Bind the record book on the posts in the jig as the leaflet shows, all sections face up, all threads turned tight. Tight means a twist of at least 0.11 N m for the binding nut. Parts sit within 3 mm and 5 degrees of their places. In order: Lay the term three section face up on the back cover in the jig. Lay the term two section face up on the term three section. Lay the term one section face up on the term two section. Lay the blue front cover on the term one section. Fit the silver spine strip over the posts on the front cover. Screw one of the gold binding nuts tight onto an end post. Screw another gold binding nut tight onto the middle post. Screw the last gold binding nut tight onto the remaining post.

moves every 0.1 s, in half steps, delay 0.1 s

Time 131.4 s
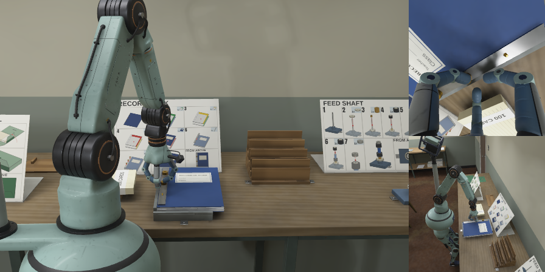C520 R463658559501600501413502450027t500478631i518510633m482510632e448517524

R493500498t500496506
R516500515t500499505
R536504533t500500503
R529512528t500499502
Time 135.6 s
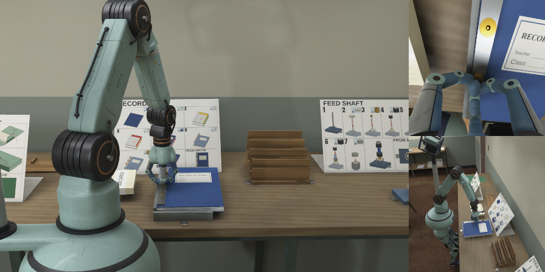C520 R466659562500600500594500467004t500486634i497509627m502495623e451519526

R503486503t500517488i493484491m507501498
R502482506i492484490
R504484507502500499500t500516488i491483487m506500498
R505490503t500512491i488487486m503502504
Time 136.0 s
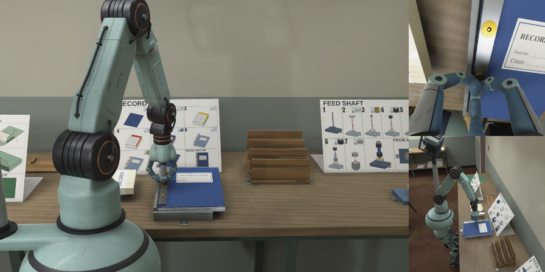C520 R466657563500600500594500466000t500492632i499505630m506493618e450518525

R503496500t500512491i488488486
Rm502502505
Rt500513491m502501504
hold
Rt500509493i493490490m498503506
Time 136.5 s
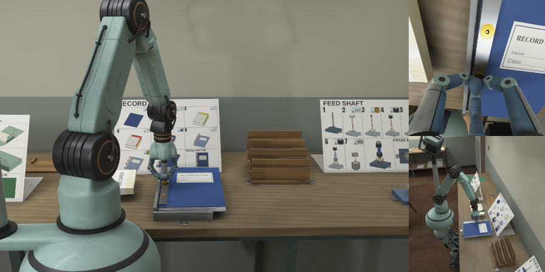C520 R467656563500600500594500466000t500494633i498505632m509493619e450517524

Rt500503497i500495497m492507511
Rt500501499i503497499m490508512
Rt500500499i503497499m489508512
Rm490507512
Rt500502498m491507511
Ri499496498
Rt500503497
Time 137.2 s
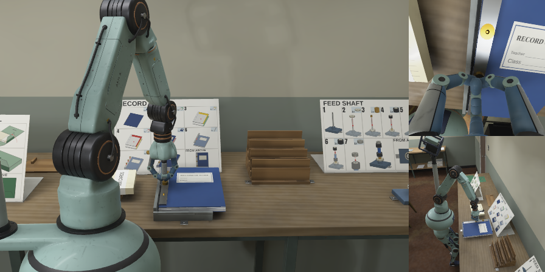C520 R467656563500600500594500466000t500492634i502506633m507495621e450517524

hold
hold
hold
Ri499495497
Rt500504497
hold
hold
Rt500503497
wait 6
Rt500501498i501497498m489507511
Rt500493498i508502499m481512511
Rt500485499i516506499m474516511
Rt500484499i516506499m476514510
Rm483510505
